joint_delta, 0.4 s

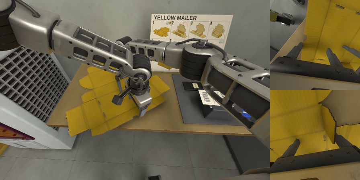R joints 79 -1 -95 44 -90 90 -158, 510 -29 16, -19 -8 -98, 40 -92 0, 110. L joints 103 1 -118 99 -85 64 28, 364 -39 50, 8 3 -100, 92 39 8, 82. Torso joints 461. Base. Head -6 50. Camera 113 -8 450, 64 -7 -76, -11 -99 0

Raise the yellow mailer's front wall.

R481474486452495502482501 L492482491514473491544498 T499 B500500500 E500500
